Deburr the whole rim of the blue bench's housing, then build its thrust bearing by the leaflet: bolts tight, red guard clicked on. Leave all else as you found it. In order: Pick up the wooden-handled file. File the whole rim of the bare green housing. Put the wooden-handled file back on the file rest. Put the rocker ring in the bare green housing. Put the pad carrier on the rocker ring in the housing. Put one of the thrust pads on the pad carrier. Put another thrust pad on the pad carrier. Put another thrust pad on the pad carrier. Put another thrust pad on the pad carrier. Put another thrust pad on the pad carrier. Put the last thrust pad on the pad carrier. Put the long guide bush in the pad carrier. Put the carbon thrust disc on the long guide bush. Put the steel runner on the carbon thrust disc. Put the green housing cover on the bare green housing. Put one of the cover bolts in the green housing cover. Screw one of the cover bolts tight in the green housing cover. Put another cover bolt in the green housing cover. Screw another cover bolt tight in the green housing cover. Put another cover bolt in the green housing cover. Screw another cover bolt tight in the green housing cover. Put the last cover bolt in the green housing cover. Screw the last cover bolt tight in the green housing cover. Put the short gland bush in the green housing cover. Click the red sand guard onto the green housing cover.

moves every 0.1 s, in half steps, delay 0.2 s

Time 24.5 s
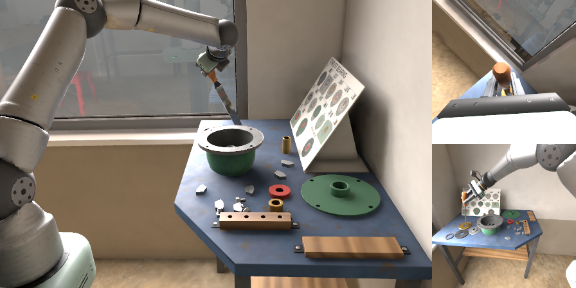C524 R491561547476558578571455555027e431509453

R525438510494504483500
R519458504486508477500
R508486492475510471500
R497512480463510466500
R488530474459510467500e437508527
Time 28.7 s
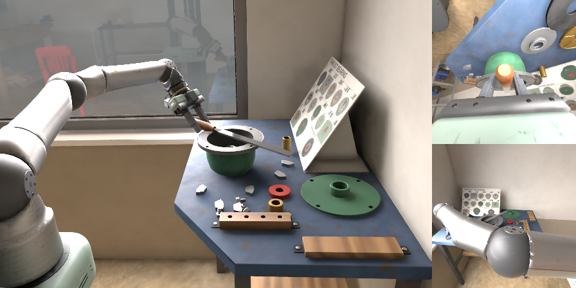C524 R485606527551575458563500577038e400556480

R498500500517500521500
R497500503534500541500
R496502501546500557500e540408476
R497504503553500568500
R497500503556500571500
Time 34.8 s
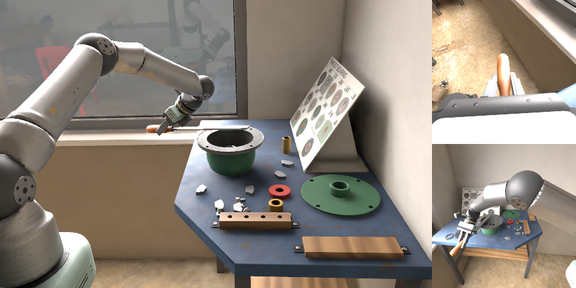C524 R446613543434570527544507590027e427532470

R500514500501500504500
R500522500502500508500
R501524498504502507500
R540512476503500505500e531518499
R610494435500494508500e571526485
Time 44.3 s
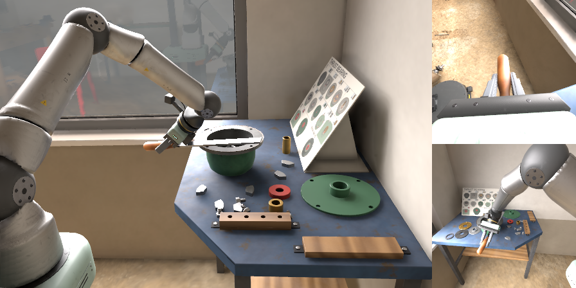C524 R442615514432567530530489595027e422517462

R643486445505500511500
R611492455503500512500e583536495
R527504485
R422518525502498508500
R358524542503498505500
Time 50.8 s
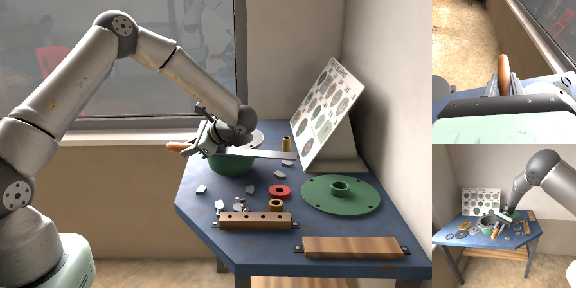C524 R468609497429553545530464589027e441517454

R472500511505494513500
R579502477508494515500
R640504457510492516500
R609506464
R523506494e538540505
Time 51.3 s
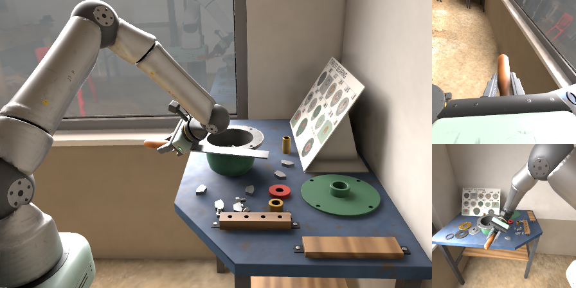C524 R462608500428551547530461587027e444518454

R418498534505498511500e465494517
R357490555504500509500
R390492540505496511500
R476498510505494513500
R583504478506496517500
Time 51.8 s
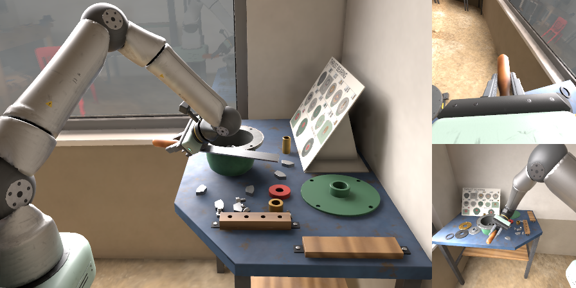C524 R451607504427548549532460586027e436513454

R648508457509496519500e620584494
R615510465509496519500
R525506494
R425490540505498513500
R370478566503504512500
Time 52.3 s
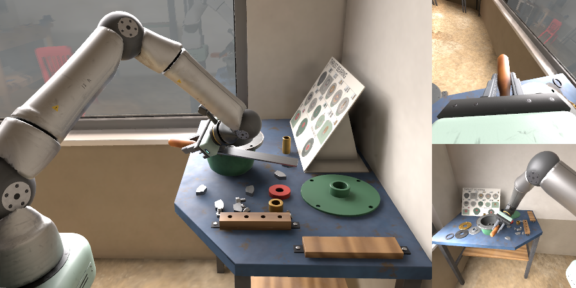C524 R474606497427544552535459584027e450521452

R395482550505500511500
R477496514505496513500e505514511
R591510476506500517500e575558505
R656516455509504520500e625590489
R623516463509502519500
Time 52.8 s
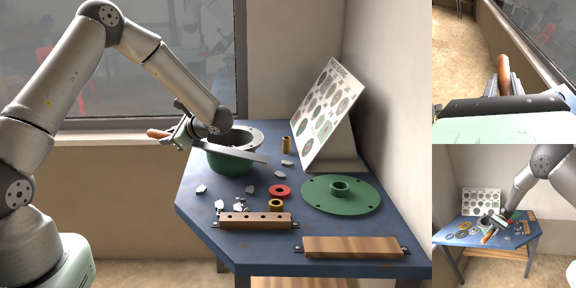C524 R458603506427541555540460582027e444517453

R532508495508498517500
R436484550505502513500e490478492
R390466582503508512500
R412474562505504511500
R479496517507498511500
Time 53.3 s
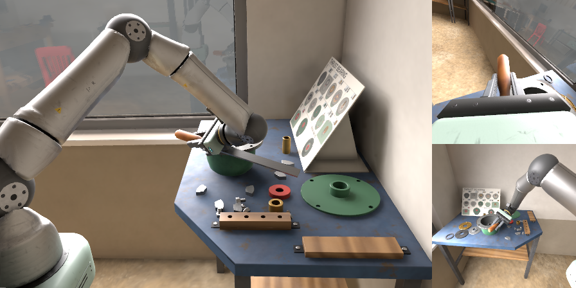C524 R471601505430535562550462578027e448516450

R593518466508502515500
R659532435509508519500
R621528447e596578479
R530512489510498514500e538544497
R447480554505504511500e475490514
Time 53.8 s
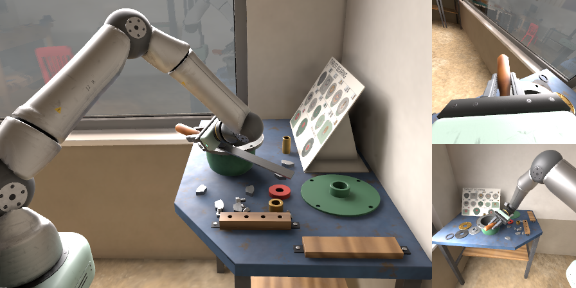C524 R485602501433531568558464573027e460524446

R409460592503510512500
R424468569505502513500
R484494518509498512500
R573526462507500513500
R628546426506502515500e604586477
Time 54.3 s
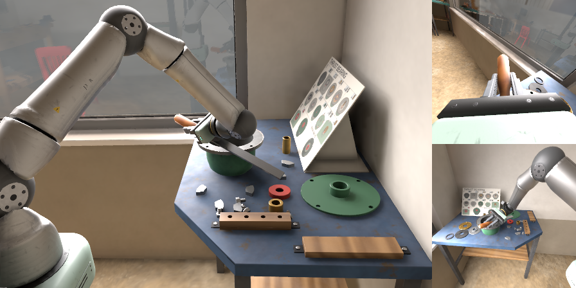C524 R474596512436527571564467570027e452517448

R601540439e582574481
R526516488509500510500e538536489
R445478562504502507500e483476498
R404454607500506508500
R423466582504502509500
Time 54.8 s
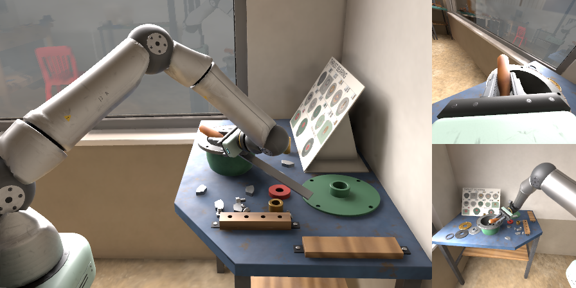C524 R492601502437524574568471567027e462523444

R482496521509498510500
R567532455507500513500
R618556417503502512500
R590546436
R520516491506500509500
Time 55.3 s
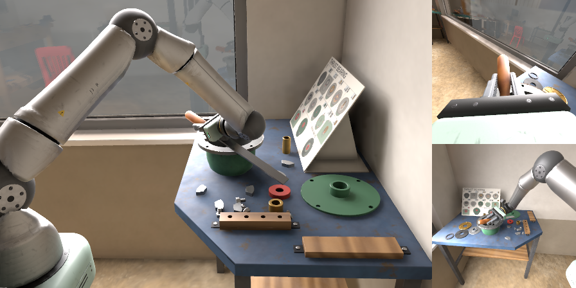C524 R489599508440525576572476565027e464524442

R448480568501502506500
R410458614497504507500e433462538
R428470587502502510500
R473490533509500510500
R499500506512498509500
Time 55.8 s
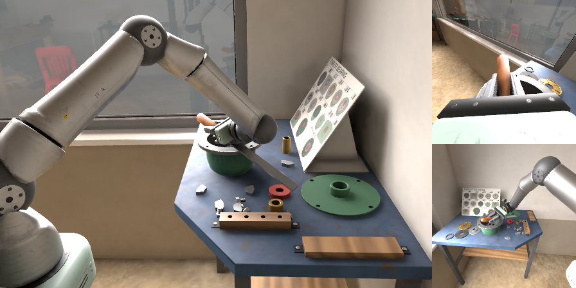C524 R485595517442526577575480563027e457520446

hold
hold
R560534449506498509500
R612562399502498508500
R590550419
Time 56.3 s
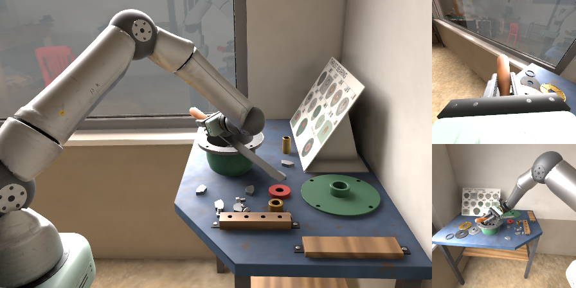C524 R485595518442526578576481563027e460522445

R519518485508498508500
R449484570501502504500
R413464619497502505500e434466542
R427474591501500506500
R485498524510500508500
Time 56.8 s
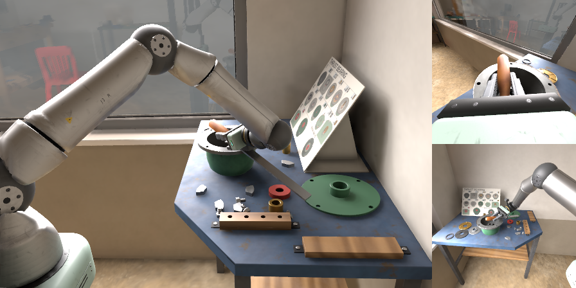C524 R494599513443528577577485562027e460523446

R559530445511498510500
R602554400506498509500
R576542422508498508500
R515518484
R448486568503498503500e471492525
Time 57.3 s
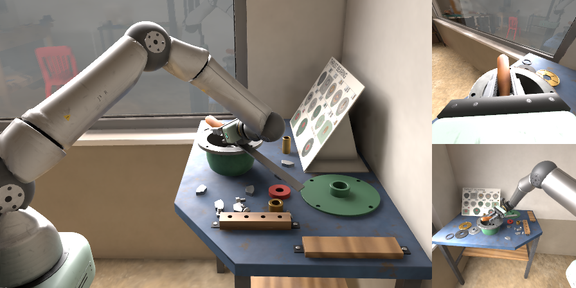C524 R503602506443530577578488562027e468529441

R409464618499500504500e436470544
R427472589504498507500
R484496520511498510500
R559530445
R600552400508498506500
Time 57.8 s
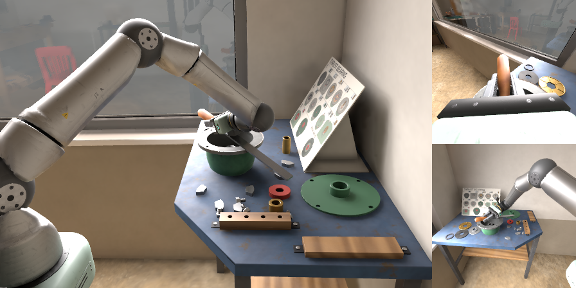C524 R490597521442530576577490563027e459524447

R580544419
R520518481
R446484566503498505500e473494527
R408462616e439472545
R427472591506498507500
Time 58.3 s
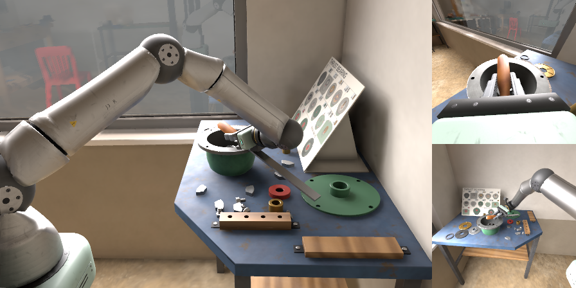C524 R504602508442529576577490563027e467530444

R483498523510500508500
R559530445511500510500
R599552398508498508500
R576542422
R515516484
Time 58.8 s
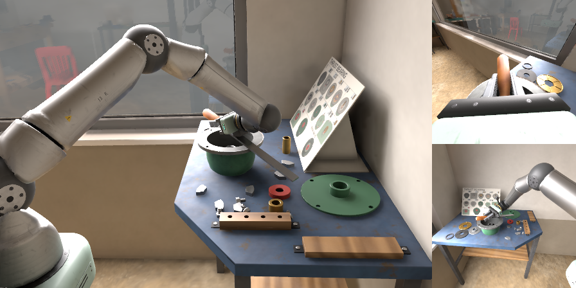C524 R501600514441530575577492564027e468532443

R448484568503500505500
R409462618501500504500e441468545
R427472589505498505500e461488536
R483496523511498510500
R557530445511500510500
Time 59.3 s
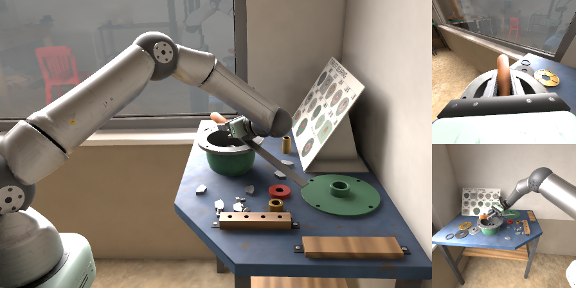C524 R495597523440530574576494564027e462529448

R598552401508498508500
R576544420
R518518481508500508500
R443482571503500503500
R402460624501500504500e438468552
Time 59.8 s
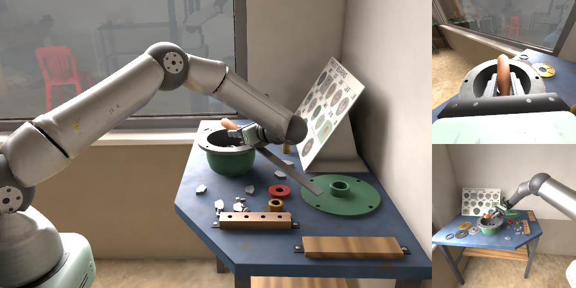C524 R509602508439528574576495564027e472536442

R422470597504498507500
R482496527511500510500
R555528446
R592550404508498508500
R571542428
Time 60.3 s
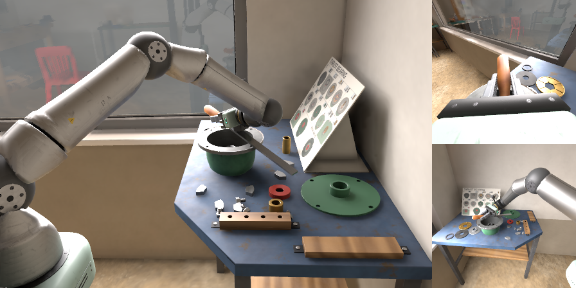C524 R497597524439529574576497564027e466533447

R513518487
R444484569503500505500
R407462619501500504500e440470549
R425472590505498505500
R483496523511500510500
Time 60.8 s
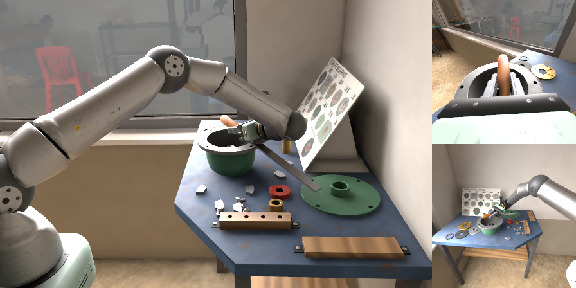C524 R502598521438529573576499565027e465534448

R557528445
R598552401508500508500
R576544422
R515518484
R447484570503500505500
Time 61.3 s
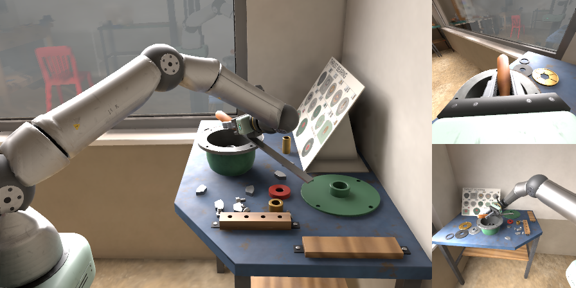C524 R510602514438530573576500565027e474541443

R410462622499502506500e442472551
R428472593504500507500e458488539
R483496523511502510500
R558528443511504512500
R598552401509502510500
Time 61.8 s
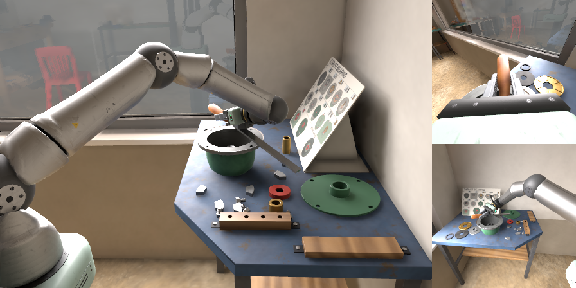C524 R498596531437530572576502565027e465536450

R576544422509502510500
R517516486
R452482573504504507500
R419460628500506508500e444474550
R435470600504504507500
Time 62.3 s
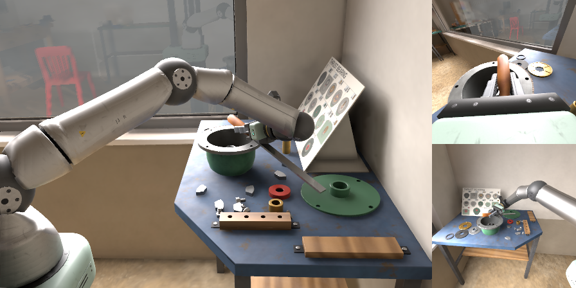C524 R512601518438528574577504563027e472542445

R486496526511504510500
R556530443510508514500
R595554397508512515500
R573546419
R519518483511504510500
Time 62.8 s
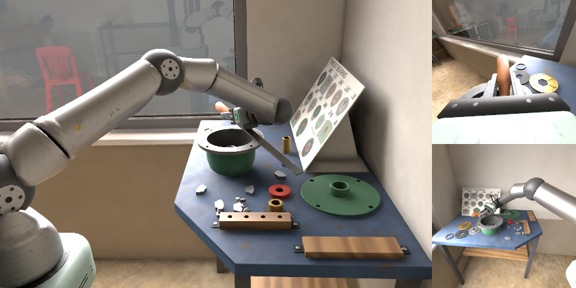C524 R509599526441528576580509559027e473543444

R464482581502506508500
R437458640498508511500e450492551
R447468607504508509500
R488494529510506508500
R547532439509510512500
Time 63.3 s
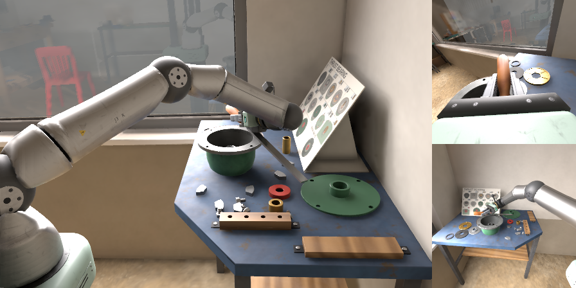C524 R507596537444527578582514555027e468543450

R581556390506512515500
R564548413507510513500
R517520484
R469484585501506506500
R451462647496508509500e463516552
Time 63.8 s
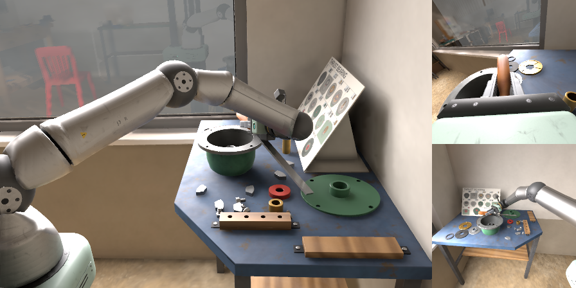C524 R520602521448525582585519549027e476546442

R459470613502508510500
R487490540512508507500
R501500506
hold
hold
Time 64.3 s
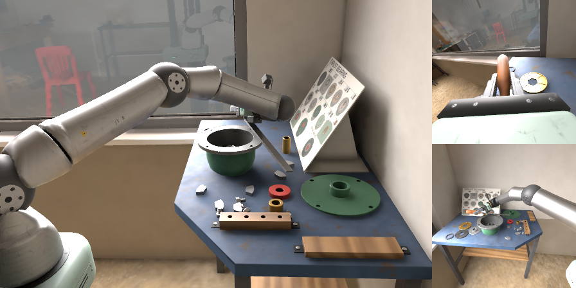C524 R512595543450526583586523545027e470547450

R530532437510504508500
R558558381506506509500
R550546406
R507520486508504508500
R468488592501502506500e481526533
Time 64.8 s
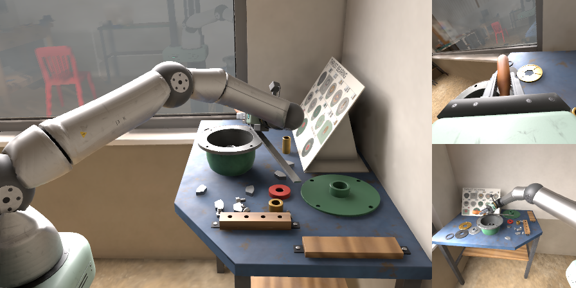C524 R521602527451527583587525543027e476547443

R447466658497504505500e466544557
R457472621503504505500e474536539
R493492530512508505500e498506509
R535524438512510507500
R551554387505508505500
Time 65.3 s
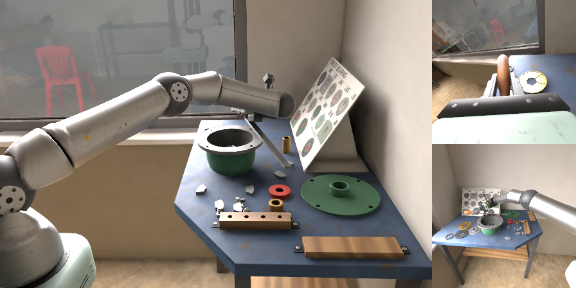C524 R513596548450529582586529542027e471553451

R540544410
R510522475510506506500
R482502554505504503500
R468490606500504502500
R464484626499504502500
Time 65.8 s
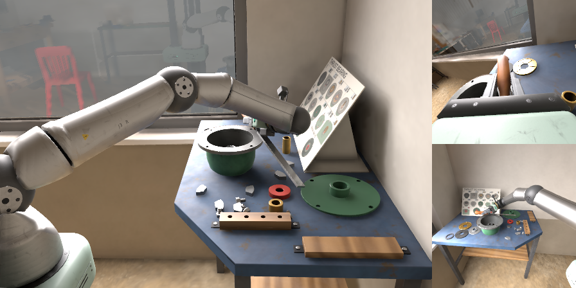C524 R521602532453531583587530538027e474550446

R474484597503506503500
R489490548511506504500
R514508480512508505500
R539534415507512504500e506442482
R546546388507512503500e510444475
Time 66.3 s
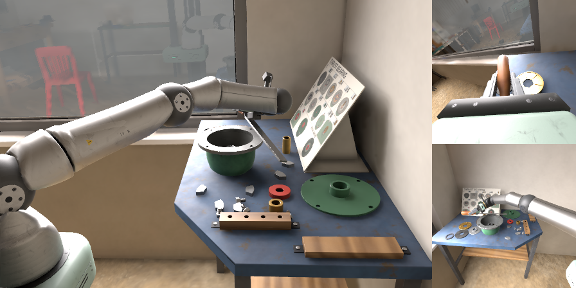C524 R515599553455534582588531536027e472557451

R529536430
R508522490507506504500
R491512549503506503500
R483502592502506501500
R484498607500506498500
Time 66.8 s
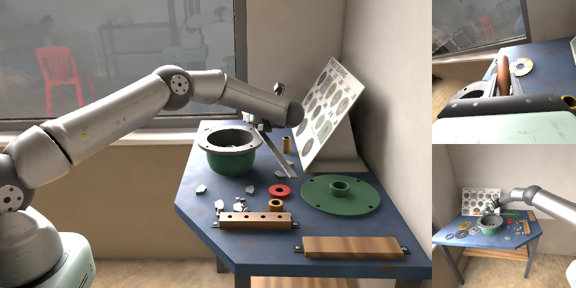C524 R522604538460538583590531530027e472551449

R491496576506508501500
R499496531511508504500
R510508475513508503500e493464504
R526524426511508502500e490430492
R527530407511510502500
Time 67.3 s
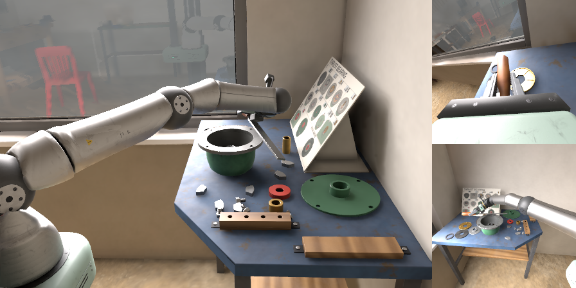C524 R519603555462541583591531527027e470558453

R518526438
R504518489511504504500
R494514536508504500500
R488506573506502501500
R486502588502502500500
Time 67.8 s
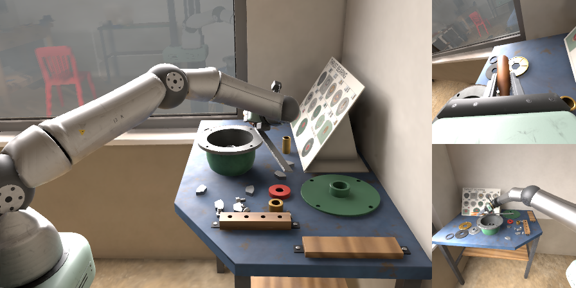C524 R523605541466544583593529523027e469550451

R492498578504504499500
R497496546511506502500
R503500505513506503500
R514512462513506501500
R522520427510508500500e491422496
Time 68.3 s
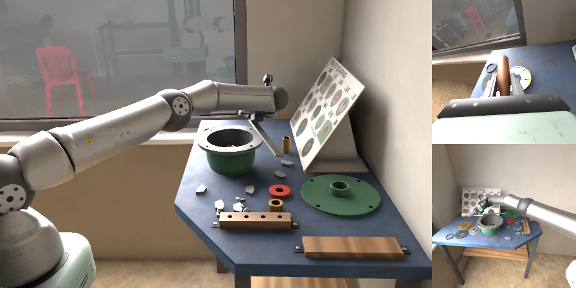C524 R520605558466546582593528522027e470562453

R521524415
R513522443511506502500
R504518483
R495516530507502503500
R490512562504502501500
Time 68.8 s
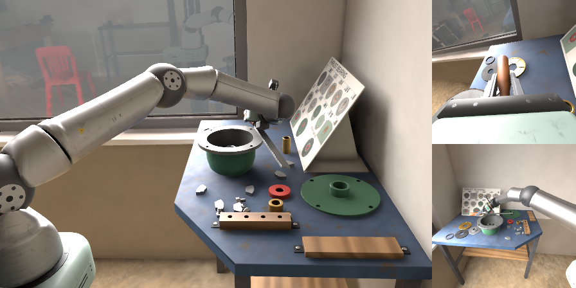C524 R524606542470546584595525520027e468547452

R488506579502502501500
R489500577504502501500
R496498552510502500500
R500498518515504501500
R510504473
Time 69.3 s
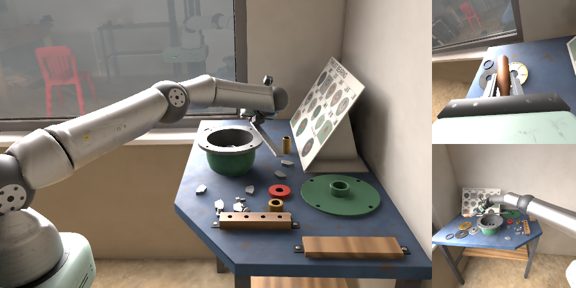C524 R521607558470551581595525520027e470564454

R517516434511506502500
R519518413511504502500e493424487
R512520429e501456487
R506518464
R499516506509504502500
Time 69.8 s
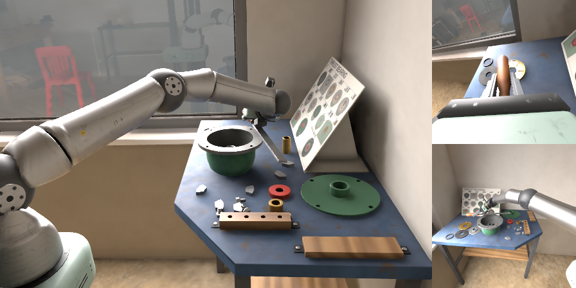C524 R524607545471549582595523519027e467548453

R493512549506502501500
R486506581506500501500
R487502585504500499500
R492500560508502500500
R500500525513504501500
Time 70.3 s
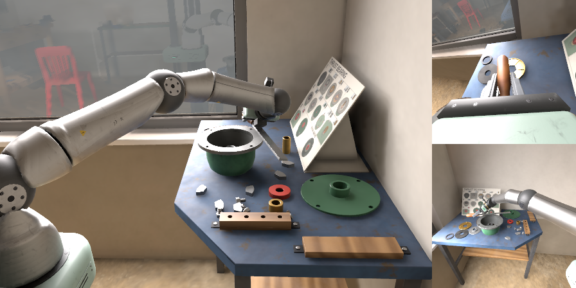C524 R522608554471552580595523519027e468560455

R509504475513504503500
R518512430511504502500
R519516405e493422487
R512518429e499456488
R505518470
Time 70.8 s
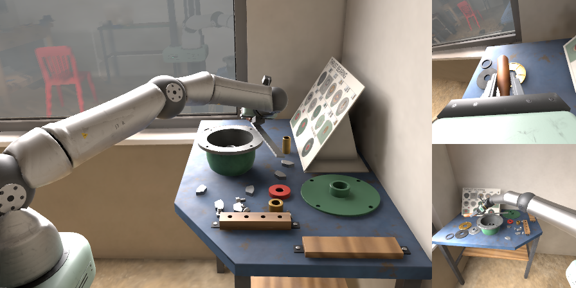C524 R523607549473551582596521519027e466549454

R501514514507504503500
R494512555505502503500
R486508579504500501500
R488504579504502499500
R492500553509502502500
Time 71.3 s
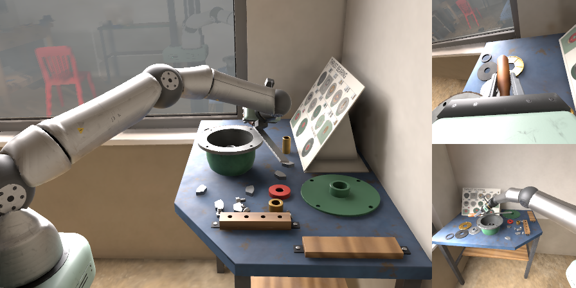C524 R523609551472553580596521519027e467555455

R500500516515504503500
R512506464
R518514422
R521518405507502503500e502432481
R512518431e505464486
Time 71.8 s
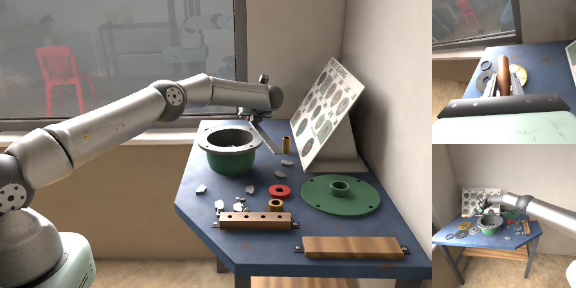C524 R522608554474552581596520518027e466552455

R505516476e507494494
R498514525505502503500e507524504
R490512562503502503500e506554515
R485510584502500501500
R487504577
